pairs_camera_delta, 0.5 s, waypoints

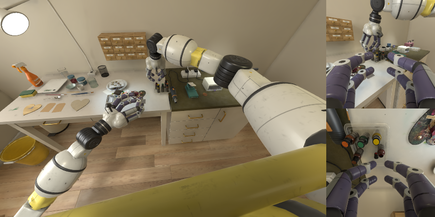R -64 -290 994, -5 36 93, -99 9 -8, 25, tips 30 -25 234, 29 26 235, -29 25 235, -29 -25 235. L -178 -54 734, 57 -60 56, 82 41 -39, 46, tips 29 36 235, 29 -36 235, -29 -35 235, -29 36 235. Camera 632, 0 -68 -73

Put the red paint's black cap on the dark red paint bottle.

R: position x=+17 y=+21 z=+34 rotation rx=-0.5 ry=+15.0 rz=+13.5 grip=+1 thumb thumb_x=+0 thumb_y=+0 thumb_z=+0 index index_x=+0 index_y=+1 index_z=+0 middle middle_x=+0 middle_y=+0 middle_z=+0 ring ring_x=+0 ring_y=+0 ring_z=+0 | L: position x=+0 y=+0 z=+0 rotation rx=+0.0 ry=+0.0 rz=+0.1 grip=-1 thumb thumb_x=+0 thumb_y=+0 thumb_z=+0 index index_x=+0 index_y=+0 index_z=+0 ring ring_x=+0 ring_y=+0 ring_z=+0
